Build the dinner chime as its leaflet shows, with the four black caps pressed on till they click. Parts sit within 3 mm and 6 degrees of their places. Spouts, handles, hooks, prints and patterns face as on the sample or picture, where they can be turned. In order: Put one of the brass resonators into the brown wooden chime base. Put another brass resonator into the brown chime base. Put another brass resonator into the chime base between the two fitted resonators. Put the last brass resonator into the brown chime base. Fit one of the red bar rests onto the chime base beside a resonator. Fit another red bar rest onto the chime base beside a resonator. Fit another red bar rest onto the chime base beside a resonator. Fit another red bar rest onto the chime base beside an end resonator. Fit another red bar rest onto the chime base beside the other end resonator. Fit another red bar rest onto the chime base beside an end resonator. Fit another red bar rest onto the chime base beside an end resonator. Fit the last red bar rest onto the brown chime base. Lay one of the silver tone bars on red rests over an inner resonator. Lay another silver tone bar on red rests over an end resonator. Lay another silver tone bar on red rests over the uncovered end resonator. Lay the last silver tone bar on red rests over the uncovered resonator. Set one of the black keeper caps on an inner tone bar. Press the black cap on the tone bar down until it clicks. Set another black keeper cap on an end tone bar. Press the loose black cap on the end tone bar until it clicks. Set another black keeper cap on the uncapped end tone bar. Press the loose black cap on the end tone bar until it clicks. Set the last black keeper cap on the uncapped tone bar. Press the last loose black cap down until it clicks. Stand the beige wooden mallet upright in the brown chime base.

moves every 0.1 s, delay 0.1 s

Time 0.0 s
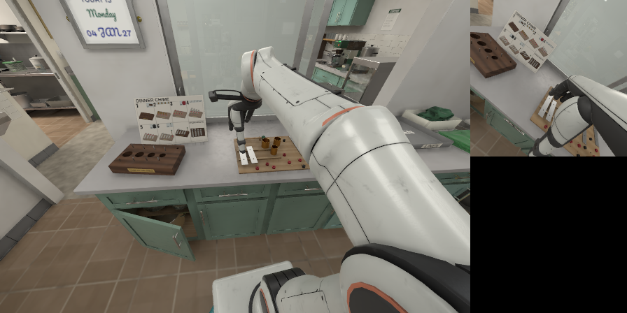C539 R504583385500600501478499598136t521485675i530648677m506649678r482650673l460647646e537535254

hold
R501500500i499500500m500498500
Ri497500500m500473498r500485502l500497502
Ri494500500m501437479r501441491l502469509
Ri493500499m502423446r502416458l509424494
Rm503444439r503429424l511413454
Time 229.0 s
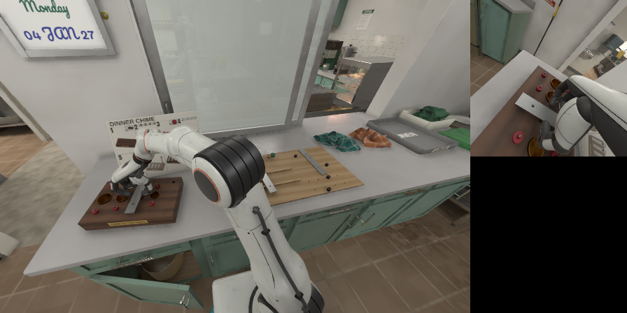C539 R395640358501600498400501491028t524532656i524601657m509563594r486559582l469558575e500547300

R521476506500501500500m500499510r500499504l501498507
R535481510500506500500m500500506r500497505l500500504
R545490513500511500500m500501504r500498507l500500502
R547495515500514500500l501500502
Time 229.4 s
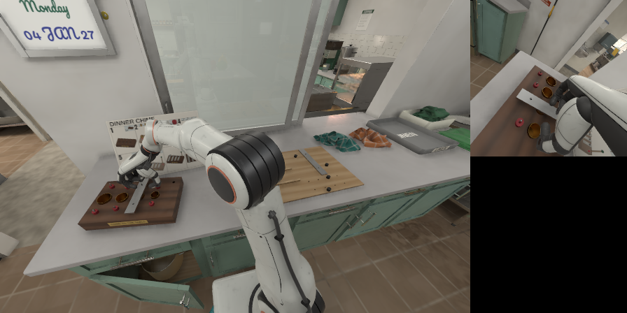C539 R409633363500600498400500500029t523531656i523602657m509562604r486556591l469557581e509542296

R546497515500517499500
R546499514500518498500m500500501
R546500514501518498500l500499502
R546500515501518499500
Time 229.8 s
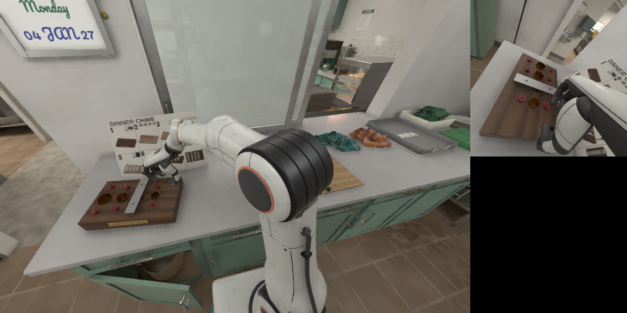C539 R428632370500600498404500527030t523531656i523602657m509562605r486557594l470556583e520537288

R546499514501518499500
R547499515501519498500l501500501
R546499515500518498500
R546500515500518498500
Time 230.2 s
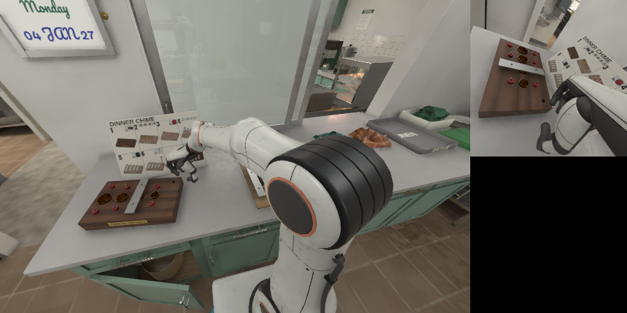C539 R448632376499600499415500553030t523531656i523602657m509562606r486557594l470556585e528535280

R546500514501518499500
R546499515501518498500
R545499515501518498500
R545500515501518498500
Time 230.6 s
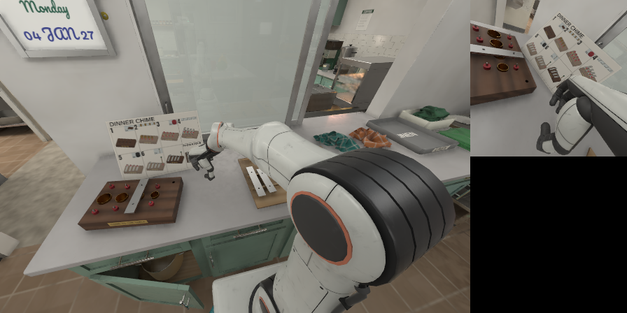C539 R468632383499600499433500574030t523531656i523602657m509562606r486557594l470556585e532534273

R545500514501518498500
R546499515501519498500
R545499515500518499500
R546499516500518499500
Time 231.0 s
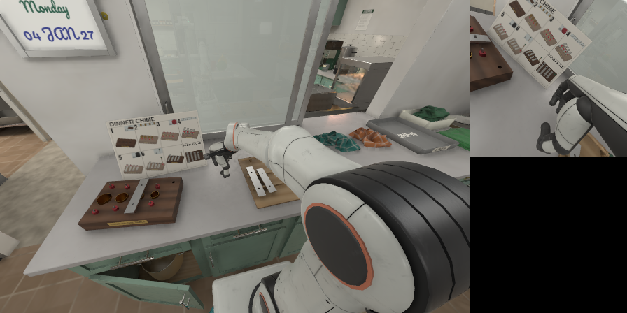C539 R488632390499600500456500590030t523531656i523602657m509562606r486557594l470556585e534534269

R546500515501519498500
R546500515501519498500
R546500515501518498500
R545500516500518498500
